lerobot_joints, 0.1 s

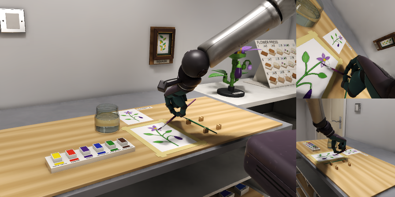R joints 17 54 60 114 67 -56 -96, 515 192 46, 11 -26 -96, 94 34 2, 0, tips 17 37 106, 19 53 109, 7 44 65, -10 42 58, -21 40 53. Torso joints 697. Base. Camera -306 469 359, 94 -20 -28, -19 -98 4
{"j1.pos": 16.6, "j2.pos": 53.8, "j3.pos": 60.5, "j4.pos": 114.1, "j5.pos": 67.2, "j6.pos": -55.7, "j7.pos": -95.7, "grip.pos": 0, "thumb_x.pos": 17.5, "thumb_y.pos": 36.9, "thumb_z.pos": 106.4, "index_x.pos": 19.3, "index_y.pos": 52.6, "index_z.pos": 108.5, "middle_x.pos": 6.5, "middle_y.pos": 44.2, "middle_z.pos": 64.6, "ring_x.pos": -10.4, "ring_y.pos": 42.4, "ring_z.pos": 57.7, "little_x.pos": -21.0, "little_y.pos": 39.9, "little_z.pos": 53.2, "t1.pos": 697.1, "forward.pos": 0.0, "left.pos": 0.0, "turn_left.pos": 0.0}

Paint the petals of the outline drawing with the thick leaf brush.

{"j1.pos": 17.7, "j2.pos": 53.3, "j3.pos": 60.4, "j4.pos": 115.0, "j5.pos": 66.9, "j6.pos": -55.1, "j7.pos": -95.5, "grip.pos": 1, "thumb_x.pos": 17.7, "thumb_y.pos": 40.3, "thumb_z.pos": 105.0, "index_x.pos": 20.0, "index_y.pos": 48.5, "index_z.pos": 106.2, "middle_x.pos": 6.5, "middle_y.pos": 44.4, "middle_z.pos": 65.3, "ring_x.pos": -10.6, "ring_y.pos": 42.6, "ring_z.pos": 57.2, "little_x.pos": -20.3, "little_y.pos": 39.9, "little_z.pos": 53.6, "t1.pos": 697.1, "forward.pos": -0.2, "left.pos": -0.1, "turn_left.pos": 0.0}
